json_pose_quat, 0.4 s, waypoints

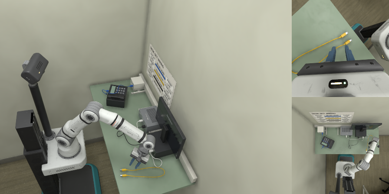R 457 -311 89, -38 -7 -92, -78 56 28, 30. Base. Camera 187 -1031 1458, 27 66 -70, 96 -28 10
{"arm": {"position": [0.457, -0.311, 0.089], "rotation": [0.190, 0.462, -0.864, -0.060], "gripper": 0.030}, "base": [0.000, 0.000, 0.000]}

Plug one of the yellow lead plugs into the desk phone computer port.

{"arm": {"position": [0.434, -0.325, 0.086], "rotation": [0.176, 0.265, -0.940, -0.127]}}
